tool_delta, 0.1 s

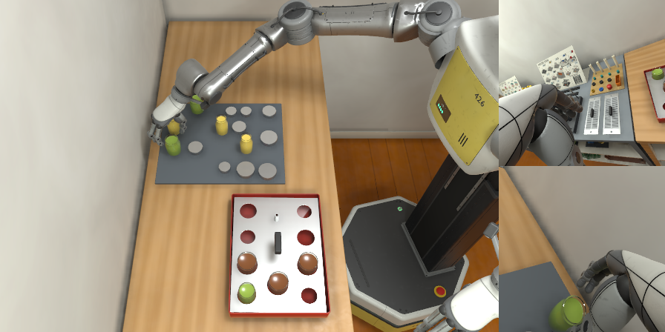R -254 1175 896, 0 100 0, -87 0 -49, 61, tips 12 12 134, 26 89 136, 7 89 135, -11 43 71. L 377 906 245, 0 100 0, 85 0 52, 104, tips 9 10 133, 25 -112 135, 6 -113 135, -11 -113 131. Base. Camera 1268, 0 83 55, 100 0 0

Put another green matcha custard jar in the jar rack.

R498501513500500500491t501505500i500495500m500495500r500500500 L500500500 B500500500
